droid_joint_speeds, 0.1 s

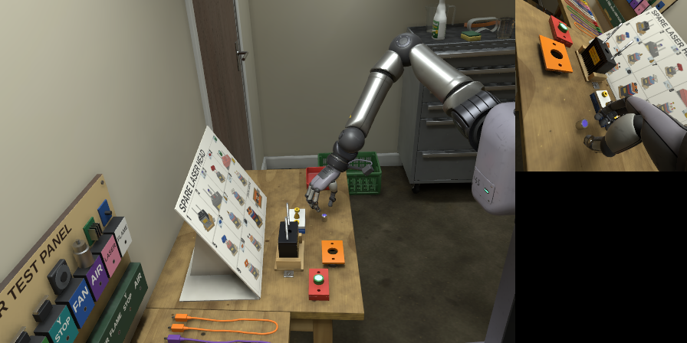R joints 147 56 4 126 -131 -19 65, 440 -215 45, 0 -1 -100, 93 36 -1, 28, tips 13 19 104, 18 60 105, 3 60 105, -11 60 102. Torso joints 748. Base. Camera 586 770 734, 3 -87 -49, -100 2 -10

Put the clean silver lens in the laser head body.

[-0.05, -0.05, 0.04, -0.03, 0.03, 0.03, -0.03, 0.66, 0.000, 0.000, 0.000, 0.000, 0.000, 0.000, 0.000, 0.000, 0.000, 0.000, 0.000, 0.000, 0.000, 0.000, 0.000, 0.00]
